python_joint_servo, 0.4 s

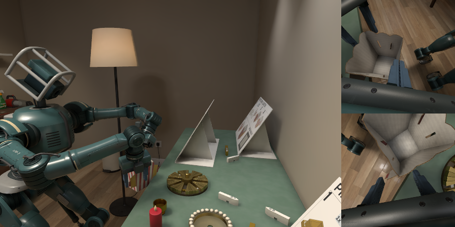R joints 85 27 -72 70 -84 98 -89, 540 -116 850, -13 26 -96, 73 68 9, 66. L joints 92 29 -89 80 -48 72 -75, 481 6 881, -26 -65 -71, -88 47 -11, 1. Torso joints 228. Base. Camera 869 -835 1291, -24 94 -22, 97 25 -1
right.servo_j([1.483, 0.463, -1.259, 1.225, -1.458, 1.712, -1.547])
right.gripper.move(0.066)
left.servo_j([1.613, 0.506, -1.555, 1.396, -0.844, 1.250, -1.317])
left.gripper.move(0.001)
torso.move(0.228)
base.move(0.000, 0.000, 0.000)

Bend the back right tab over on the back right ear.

right.servo_j([1.476, 0.422, -1.276, 1.219, -1.489, 1.681, -1.525])
left.servo_j([1.614, 0.507, -1.556, 1.397, -0.848, 1.246, -1.316])
left.gripper.move(0.000)
